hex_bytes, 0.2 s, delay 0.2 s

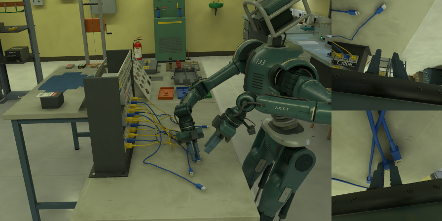R 104 737 1310, 22 89 -40, 87 0 49, 13. L 128 557 1058, -58 81 7, -13 -1 -99, 25. Base. Camera 1615, -1 37 93, 100 3 0

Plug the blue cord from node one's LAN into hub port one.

73E7FB688800800800FFF800800800800800800C51800800800
